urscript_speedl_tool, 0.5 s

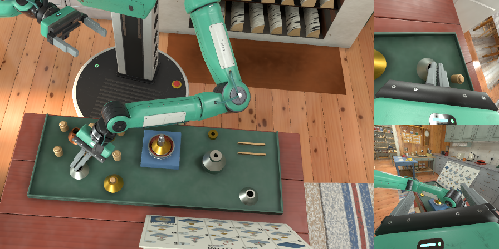R -203 916 750, 83 7 -55, -52 -25 -82, 110. L -249 1189 501, -59 68 -43, -79 -39 47, 4. Base. Camera 1233, 6 88 48, 100 -7 0

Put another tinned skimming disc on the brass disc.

speedl(in_tool([0.000, 0.000, 0.000, 0.00, 0.00, 0.00]), a=5) # right
rq_move(0) # right
speedl(in_tool([0.009, 0.006, -0.009, 0.00, 0.00, 0.00]), a=5) # left
rq_move(255) # left
set_base([0.000, 0.000, 0.000])
